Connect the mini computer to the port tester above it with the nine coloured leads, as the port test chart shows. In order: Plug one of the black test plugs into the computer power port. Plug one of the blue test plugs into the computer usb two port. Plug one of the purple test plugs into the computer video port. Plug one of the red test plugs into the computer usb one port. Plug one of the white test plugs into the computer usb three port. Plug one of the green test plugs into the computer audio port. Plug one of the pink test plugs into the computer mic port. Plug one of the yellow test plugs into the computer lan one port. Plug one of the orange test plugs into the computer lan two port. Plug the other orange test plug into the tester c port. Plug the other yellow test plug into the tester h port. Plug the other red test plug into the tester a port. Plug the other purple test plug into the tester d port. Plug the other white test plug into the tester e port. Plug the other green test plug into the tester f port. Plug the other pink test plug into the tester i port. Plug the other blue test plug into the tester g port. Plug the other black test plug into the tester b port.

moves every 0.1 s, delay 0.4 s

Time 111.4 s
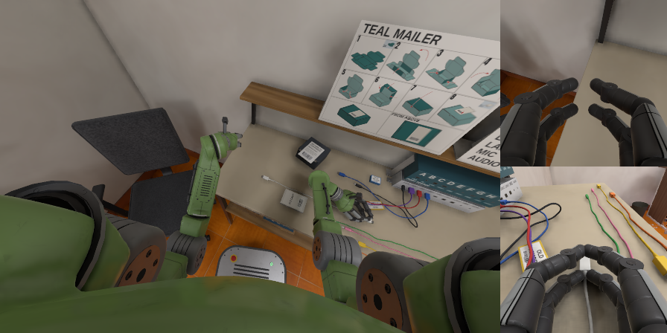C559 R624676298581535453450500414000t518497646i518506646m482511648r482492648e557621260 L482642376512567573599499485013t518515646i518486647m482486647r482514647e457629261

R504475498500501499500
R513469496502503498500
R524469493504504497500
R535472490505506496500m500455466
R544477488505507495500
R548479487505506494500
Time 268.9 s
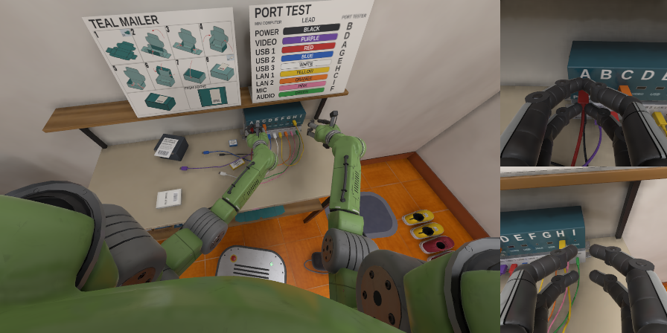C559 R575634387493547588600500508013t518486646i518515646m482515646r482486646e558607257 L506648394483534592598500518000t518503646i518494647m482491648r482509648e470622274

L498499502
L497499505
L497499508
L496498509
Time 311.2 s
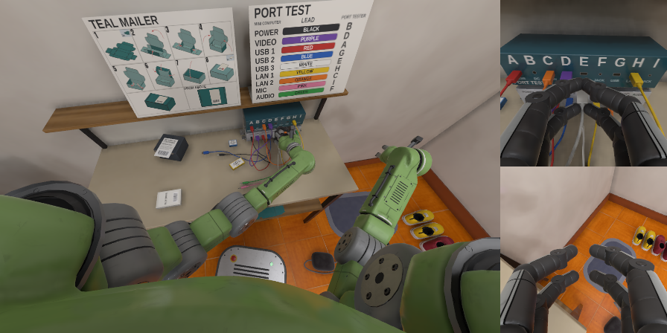C559 R648642349552567553571500430013t518486646i518515646m482515646r482486646e566608257 L539648391482534592598501519000t518502646i518494648m482490647r482508648e491617284

hold
hold
hold
hold
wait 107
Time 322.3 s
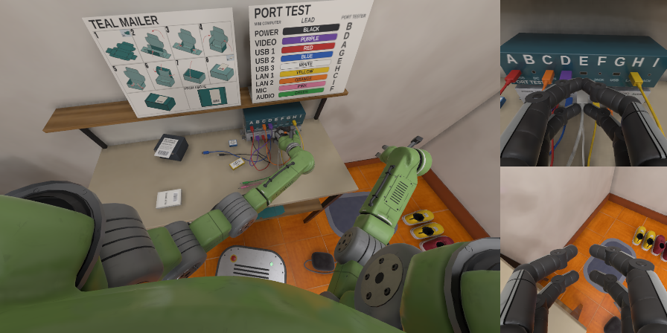C559 R648642349552567553571500430013t518486646i518515646m482515646r482486646e566608257 L539648391483534592598500518000t518502646i518494648m482490647r482508648e491618284

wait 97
L497499508
L495499517
L495500517
L496499513
L496499510
L497498507
L498498503
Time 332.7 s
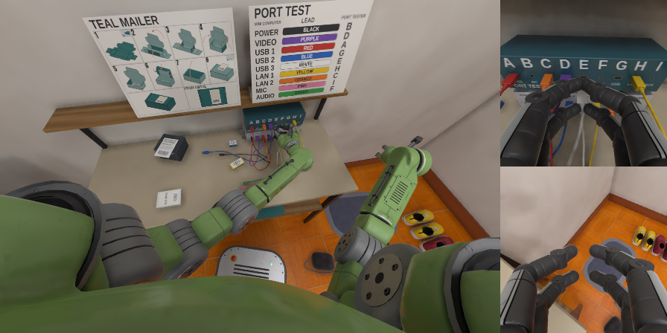C559 R648642350552567553571500430013t518486646i518515646m482515646r482486646e566608257 L538648395482534592598500519000t518502646i518494648m482490647r482508648e492617286

L499499501
L501499502
L502499503
L501499503
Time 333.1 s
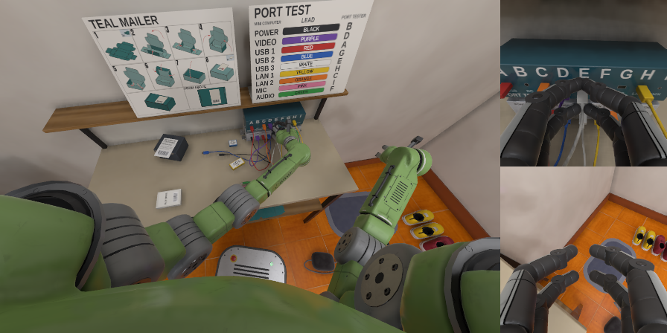C559 R648642349552567553571500430013t518486646i518515646m482515646r482486646e566608257 L537648400483534592598500519000t518502646i518494648m482490647r482508648e493615289

L498499503
L497498505
L496498508
L496498510
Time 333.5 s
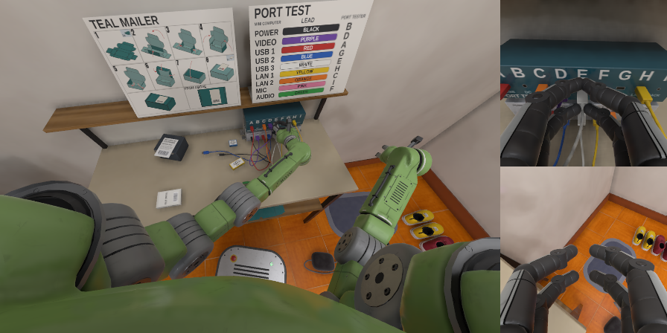C559 R648642350552567553571500430013t518486646i518515646m482515646r482486646e566608257 L538648401482534592598500519000t518502646i518494648m482490647r482508648e494614291

L495498511
L496499510
L497499506
L498499503
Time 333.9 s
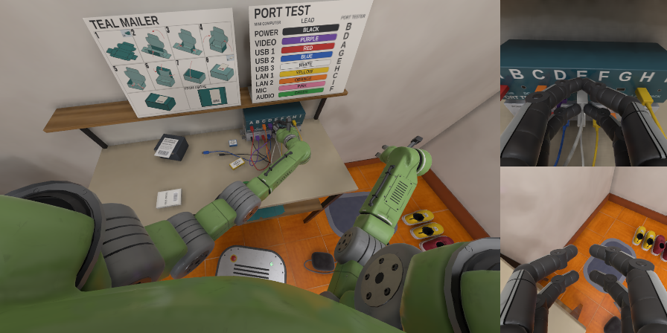C558 R648642350552567553571500430013t518486646i518515646m482515646r482486646e566608258 L538648402483535592598500518000t518502646i518494648m482490647r482508648e494614292

L498499500
hold
L498499500
hold
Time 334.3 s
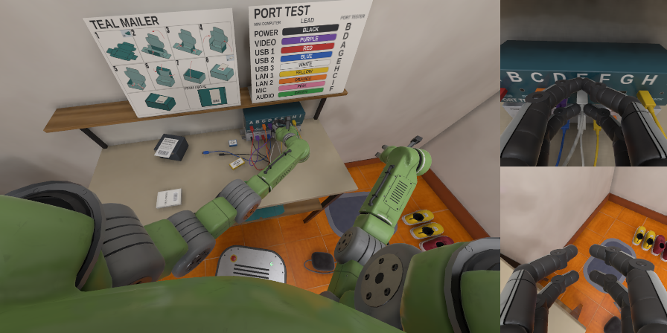C558 R648642350552567553571500430013t518486646i518515646m482515646r482486646e566608258 L537648404483535592598500518000t518502646i518494648m482489647r482508647e494614293

hold
hold
hold
hold
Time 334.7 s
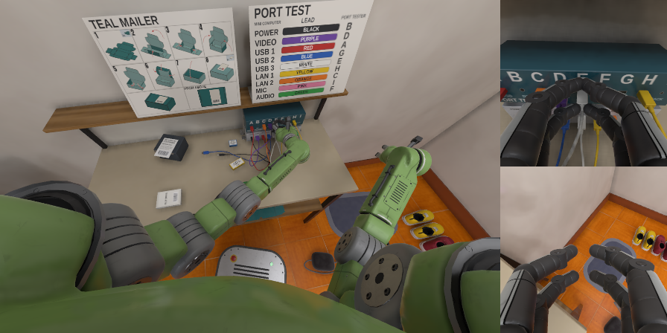C559 R648642350552567553571500430013t518486646i518515646m482515646r482486646e566608257 L537648403483535592598500518000t518502646i518494648m482489647r482508647e493614292

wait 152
Lt500472480i500543467m500541470r500458468
Lt500481487i500532478m500532480r500468479
Lt500499497i500509493m500512494r500490494
Lt500511500i500493498m500498499r500505499
Lt500510500i500491499m500496499r500507499
L499499500t500508501i500492501m500495500r500508500
Lm500495501r500505501
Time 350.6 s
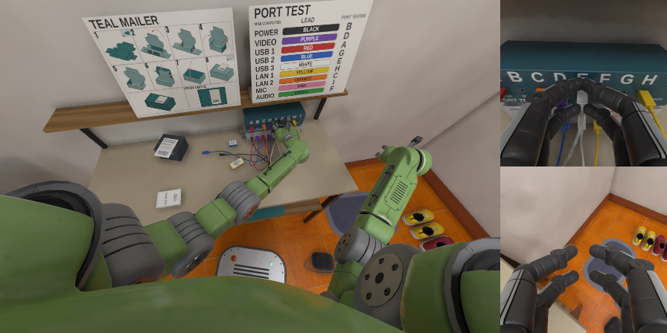C559 R648642350552567553571500430013t518486646i518515646m482515646r482486646e566608257 L537648403483535592598500518000t518503646i518494648m482489647r482508647e493614292

Lm500496501
Lr500499500
hold
R496499501500499500500 L499498498r500499500
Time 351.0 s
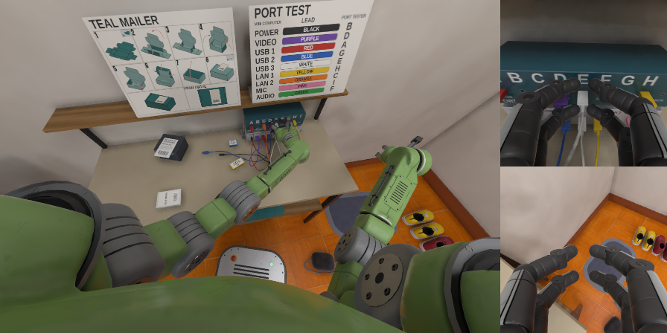C559 R648642349552567553571500430013t518486646i518515646m482515646r482486646e566608257 L537648403483534592598500518010t518514646i518487646m482487646r482513646e494614292

R489499507501495500500e500504501 L499494494
R480500514502491500500e499511502 L501489488e497498493
R471502522502487501500e499514503 L502480482m500501500
R465502527503483501500e499511504 L501473478m500502500
R462502528504482501500 L497476479500499500500
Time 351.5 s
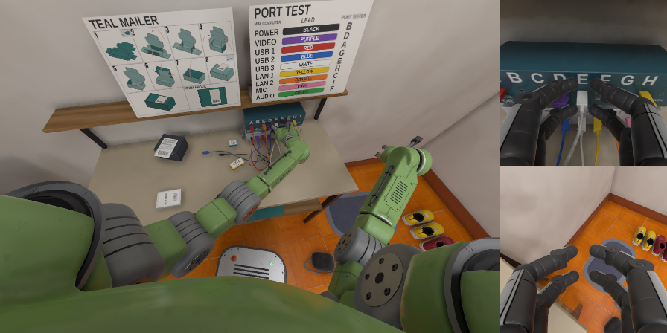C559 R648642350552567553571500430013t518486646i518515646m482515646r482486646e566608257 L537648403483534592598500518013t518514646i518486646m482485647r482514647e494614291

R461501528504481501500 L490481482500497500500
R459502526504481501500 L478489486500495500500
R458502524504481501500 L467495489499493499500
R457502521503481501500 L457499489499490499500
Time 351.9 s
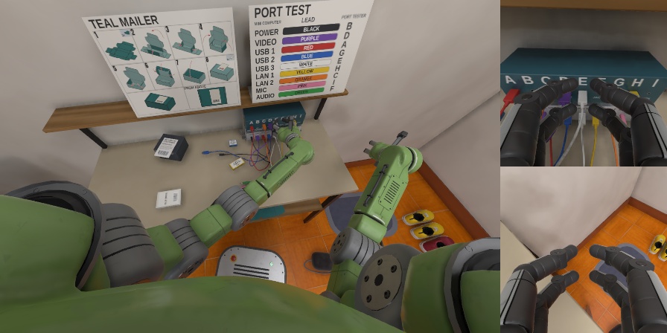C559 R636643359540566564583502445013t518486646i518515646m482515646r482486646e565612258 L538641396483534592598500518013t518515646i518486646m482484647r482514647e491614286

R456502518503481501500 L451499488499489499500
R455503516504481502500 L449499487499489499500
R455502514504481502500 L449499487499488500500
R454502511503481502500 L449500488499488500500
